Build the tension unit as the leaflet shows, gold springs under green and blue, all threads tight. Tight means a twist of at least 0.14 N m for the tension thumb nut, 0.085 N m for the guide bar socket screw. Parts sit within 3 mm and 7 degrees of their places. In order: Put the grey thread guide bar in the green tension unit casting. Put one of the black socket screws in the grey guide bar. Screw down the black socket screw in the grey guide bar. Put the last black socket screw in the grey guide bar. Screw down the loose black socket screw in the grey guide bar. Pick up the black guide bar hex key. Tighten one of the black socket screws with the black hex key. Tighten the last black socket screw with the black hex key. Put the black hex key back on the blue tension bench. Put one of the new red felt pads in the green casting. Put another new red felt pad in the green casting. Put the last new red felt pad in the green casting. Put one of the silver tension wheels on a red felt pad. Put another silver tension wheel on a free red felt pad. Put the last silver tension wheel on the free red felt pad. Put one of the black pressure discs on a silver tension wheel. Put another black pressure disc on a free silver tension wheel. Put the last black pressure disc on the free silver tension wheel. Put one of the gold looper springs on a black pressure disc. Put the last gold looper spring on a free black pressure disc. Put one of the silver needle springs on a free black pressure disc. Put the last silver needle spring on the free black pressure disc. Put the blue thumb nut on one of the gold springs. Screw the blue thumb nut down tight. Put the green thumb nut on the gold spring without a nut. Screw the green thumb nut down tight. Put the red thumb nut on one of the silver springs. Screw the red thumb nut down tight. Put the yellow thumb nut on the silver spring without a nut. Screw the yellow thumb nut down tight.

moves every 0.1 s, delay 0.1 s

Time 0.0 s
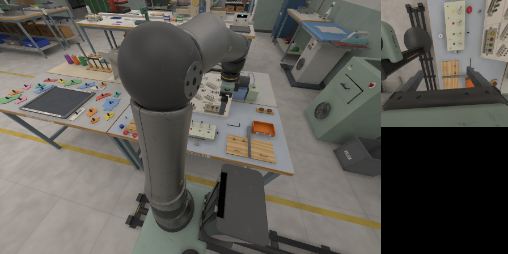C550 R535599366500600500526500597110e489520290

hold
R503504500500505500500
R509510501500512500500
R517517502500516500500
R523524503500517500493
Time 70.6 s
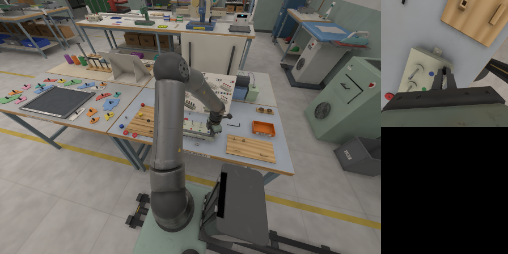C550 R533672377500600500520500402009e483547342

R499501500500554500497
R499501500500554500497
R499501500500555500497
R500501500500555500497
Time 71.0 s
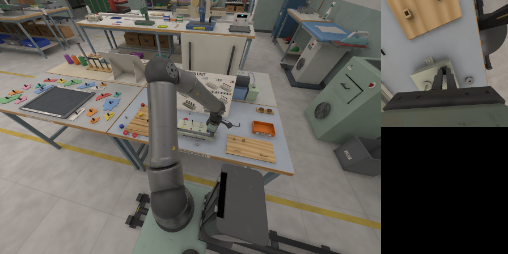C550 R533673377500600500441500419009e475552346

R500501500500554500500
R500501500500554500500
R500501500500554500500
R500501500500555500500
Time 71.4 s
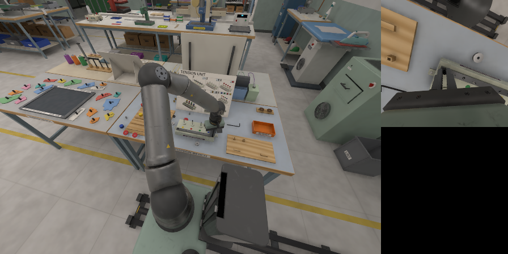C550 R533673377500600500401500489009e467558350

R500501500500555500500
R500501500500546500500
R500501500500524500497
hold
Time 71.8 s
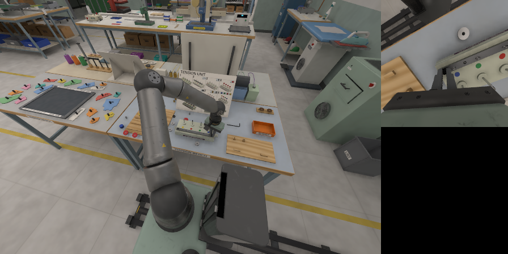C550 R533673377500600500418500557009e461564353

hold
hold
hold
R500501500500500500505
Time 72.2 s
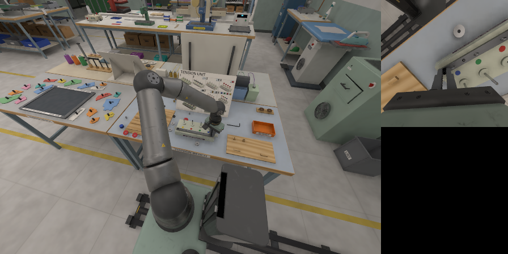C550 R533673377500600500426500567009e461565353

hold
hold
R500500500
R500500500500491500500
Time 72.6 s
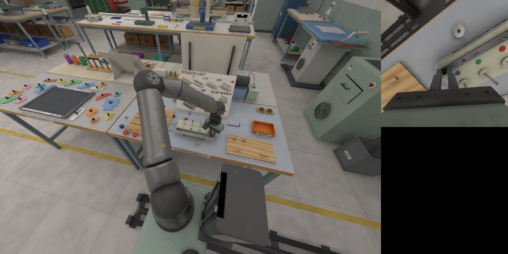C550 R533673377500600500426500567014e461565353

R500500500500470500500e505494498
R500500499499453500500
R499500497499446500500
R500499500500445500500
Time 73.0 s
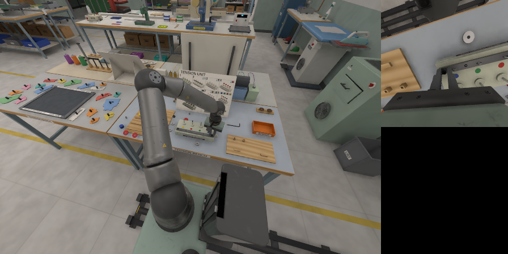C550 R533673377500600500406500533014e463563353

R500499500500445500500
R500500500500445500500
R500500500500445500500
R500499500500445500500
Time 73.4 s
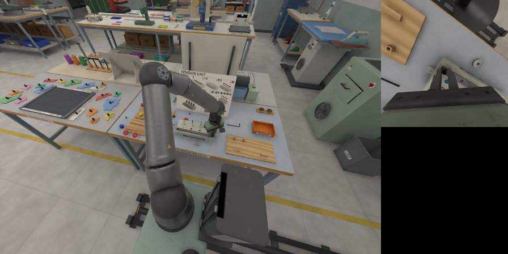C550 R533673377500600500412500452014e470555349

R500499500500446500500
R500500500500446501500
R500500500500446500500
R500500500500446500500
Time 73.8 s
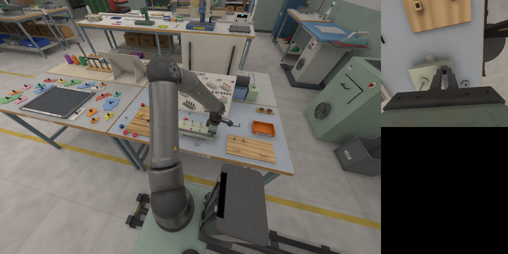C550 R533673377500600500466500406014e479550344

R500500500500445500500
R501499500500445500500
R500499500500446500500
R499500500500446500500
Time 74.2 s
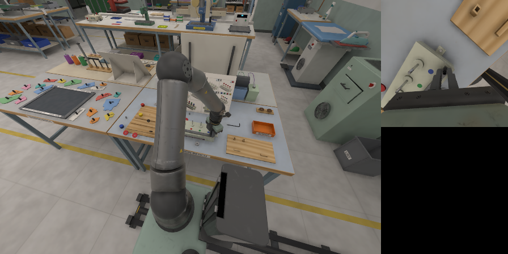C550 R533673377500600500556500417014e487545340

R500500500500446500500
R499500497499446500500
R500500500500446500500
R500501500500445500500
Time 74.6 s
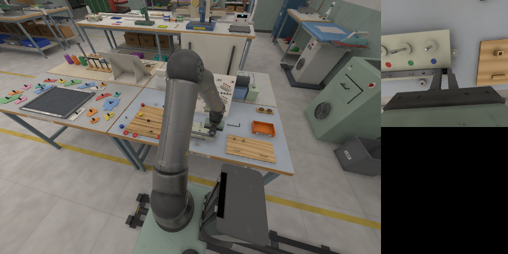C550 R533673377500600500599500486014e495543336

R501500500500445500500
R500500499500446500500
R500499500500446500500
R500500500500446500500
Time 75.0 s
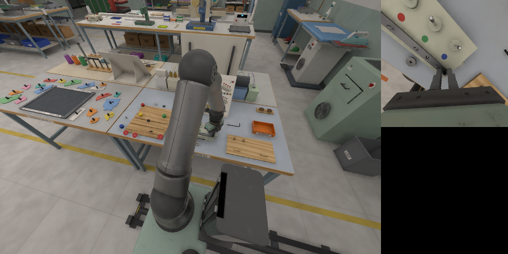C550 R533673377500600500577500564014e504541332

R500500500500446500500
R500500500500446500500
R500500500500445500500
R500500500500454500500
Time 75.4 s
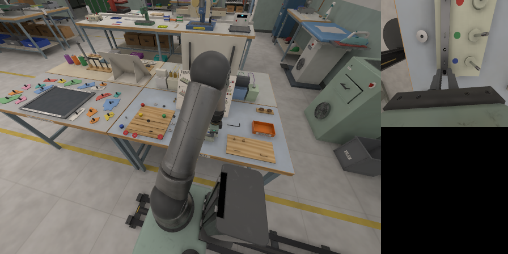C550 R533673377500600500505500600014e511541328

R500500500500476500500
hold
hold
R500500500501500500494
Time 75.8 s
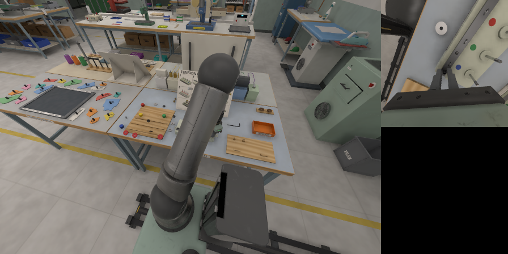C550 R533673377500600500463500593014e515542326

hold
R500500500500500500497
hold
R500500500500509500497
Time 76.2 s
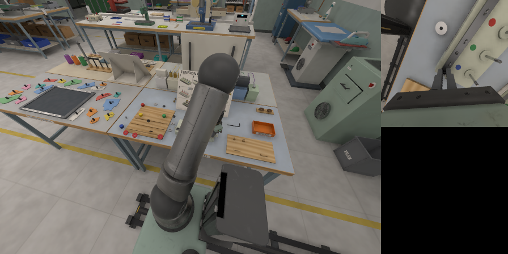C550 R533673377500600500462500593009e515541326

R500500500500530500500
R500500500500548500500
R500500500500554500497
R500500500500554500500
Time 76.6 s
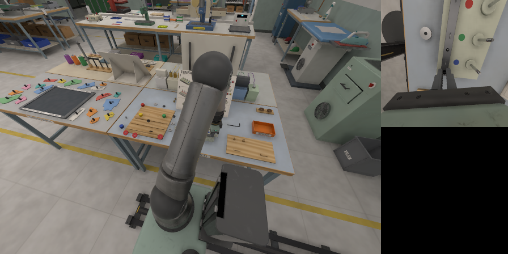C550 R533673377500600500513500599009e511541328

R500500500500554500500
R500500500500555500500
R500500500500555500500
R500500500500554500500
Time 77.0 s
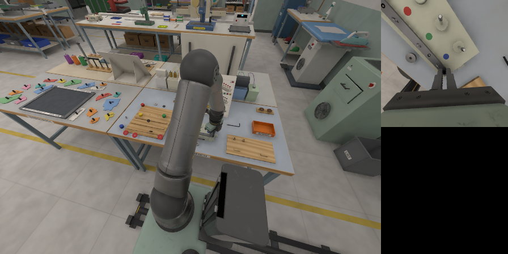C550 R533673377500600500582500557009e503541332

R500500500500554500500
R500500500500554500500
R500500500500554500500
R500500500500554500500
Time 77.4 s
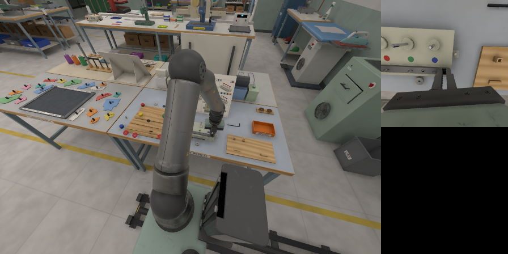C550 R533673377500600500599500488009e496543336

R500500500500555500500
R500500500500555500500
R500500500500554500500
R500500500500554500500e478510511
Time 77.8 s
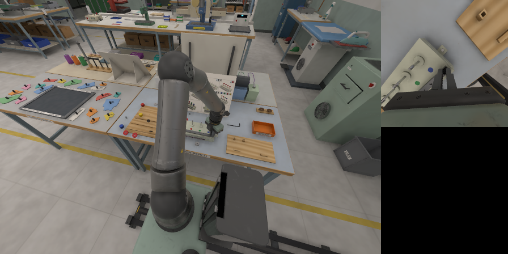C550 R533673377500600500549500413009e488545340

R500500500500554500500
R500500500500554500500
R500500500500554500500
R500500500500555500500
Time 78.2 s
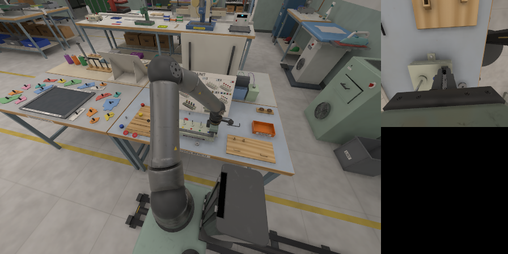C550 R533673377500600500469500405009e479550344

R500500500500555500500
R500500500500554500500
R500500500500554500500
R500500500500554500500
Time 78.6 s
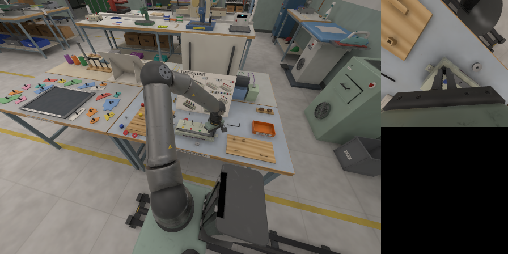C550 R533673377500600500409500459009e471555349

R500500500499554500500
R500501500499555500500
R500501500500555500500
R500501500500546499500
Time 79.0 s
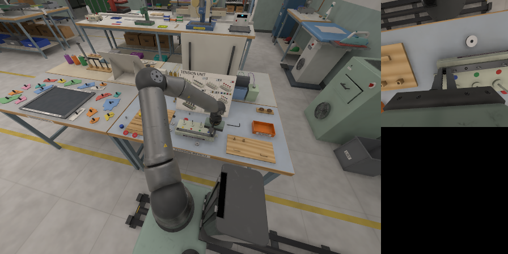C550 R533673377499600500405499531009e464562352

R500500500500524499500
R500500500500507500500
hold
hold
